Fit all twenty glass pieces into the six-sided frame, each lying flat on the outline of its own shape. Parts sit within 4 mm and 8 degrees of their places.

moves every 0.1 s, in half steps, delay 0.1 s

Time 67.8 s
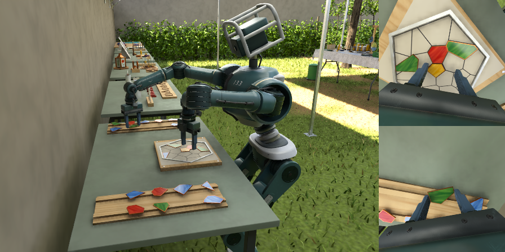C520 R422637642499600500419499441060e485562681 L496637569500600500574501433064e511559495

R589500407500510498500 L479500382500422500500e563492410
R587500407500512498500 L479500382500422500500e569496417
R587500407500512498500 L479502382500422498500e570502425
R587500407500510498500 L479500382500424498500
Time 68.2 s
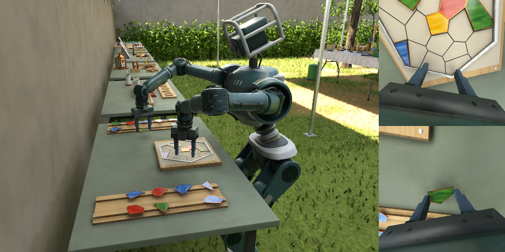C520 R440637623500600500415500448060e484558679 L491637544499600501599501483064e525558477

R585500408500510500500 L479500382498424500500
R586500410500512500500e483484450 L479500384498424500500
R586500410500512500500e484480442 L479500384500424500500
R586500410498510500500e484480434 L479500382500424500500
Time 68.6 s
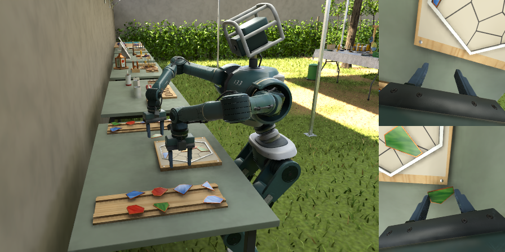C520 R459637603500600500411500454060e481554669 L487637520500600501592500538064e539560466

R586500410498510498500e484490430 L479500382498424500500
R585498408500512498500e485490417 L479500382498424500500
R586500410500512500500 L479500384500424500500
R585500408500510500500 L479500382500422500500
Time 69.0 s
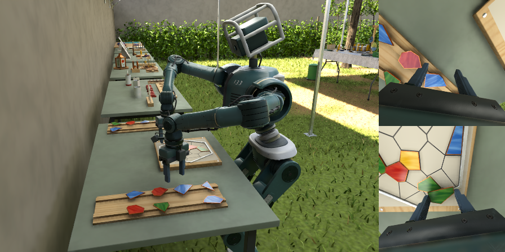C520 R477637584500600500408500461060e478552652 L482636495499600500558500581064e549562461

R584500410498510500500 L479500384500424500500
R578504415498512500500 L479502390498428500500e508504497
R572508422500510500500 L482504400498436500500e498500500
R556512437500508500500 L484508422498450500500
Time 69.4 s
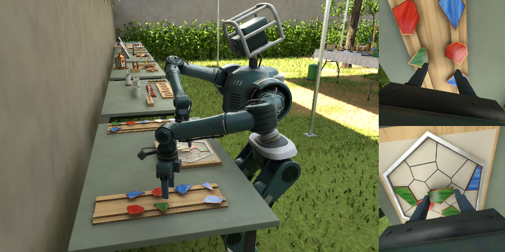C520 R496638564500600500405500469060e479552632 L478637469499600500503500600064e551563460

R539514457 L490510445500464500500
R520508478498502498500 L495508472500480500500
R507502493 L498502490
L498500500498500500500
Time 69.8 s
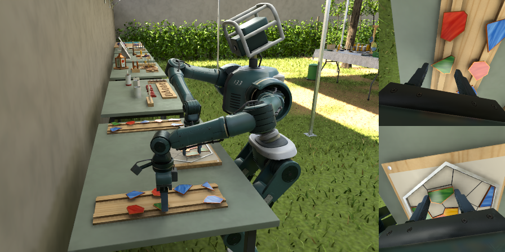C520 R502639558501600499404500471060e480553625 L477638461499600501485499599064e550564461

hold
hold
hold
hold
R500502502 L500506500
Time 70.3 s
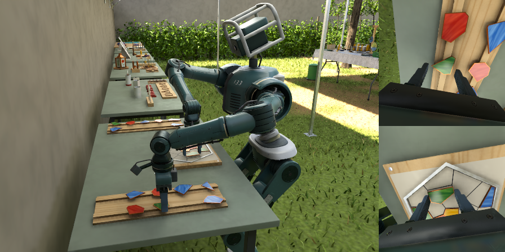C520 R502639558501600499404500471060e480553625 L476638461499600500485500599064e550564461

R500506502 L500514500
R500510502 L500518500
R500512500 L500514500
R500508500500498502500 L500508500
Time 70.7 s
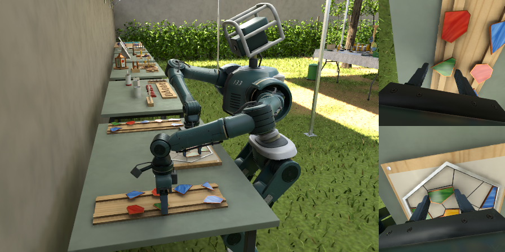C520 R502641559501600499404500471060e480554625 L476641461499600500485500599064e549565461

hold
R502500500500500500500
hold
hold
hold
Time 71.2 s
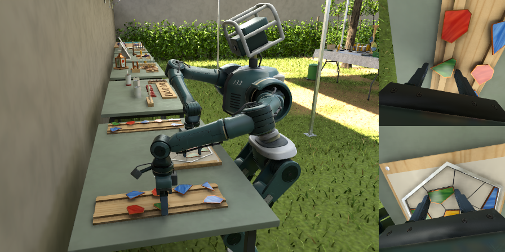C520 R502642558500600499404500471060e480554624 L476642461499600500485500599064e549565461

hold
R500500500500500500510 L500500500500500500481
R500500500500500500506
hold
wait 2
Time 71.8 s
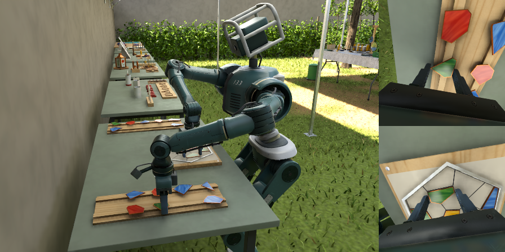C520 R502642558500600499404500471066e480554624 L476642461499600500485500599053e549565461

hold
L500500500500500500490
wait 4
R500492500 L500490500
R497482505 L501480506500502500500
R480476526500506500500 L503474528500512500500
R460480552500514500500 L506476558500522500500
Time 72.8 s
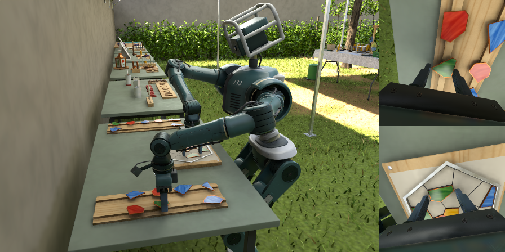C520 R500639560500600499404500472066e480553627 L477638463499600500489500599053e550564460

R439488578500522500500e491482587 L509484588500532500500
R425496594500526500500e494486603 L513494607500538500500
R418500602500528500500e499492610 L516500615500542500500
R421500603500528500500 L514500615502544500500
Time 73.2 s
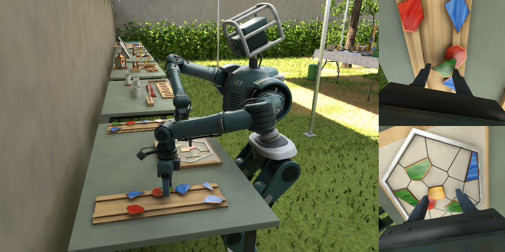C520 R485637579500600499401500490066e478550648 L479636484499600499515501599053e549562461

R420500601500528500500 L514500615502544498500e466488516
R418500602502528500500 L514500615502544498500e459482521
R417500602502528500500 L514498615500542500500
R418500602500528502500 L514500615500542500500
